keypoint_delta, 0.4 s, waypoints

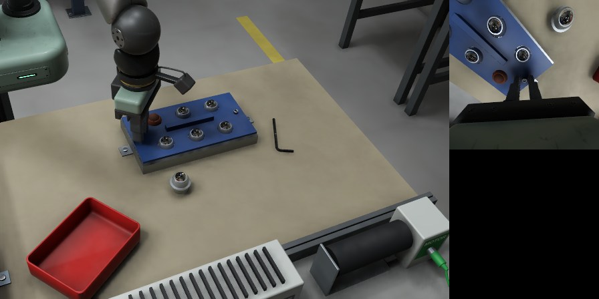R -94 706 723, 1 100 0, -23 0 -97, 16. Camera 751, 7 71 70, 100 -9 0

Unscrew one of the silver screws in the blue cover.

R500500500482500483518500517
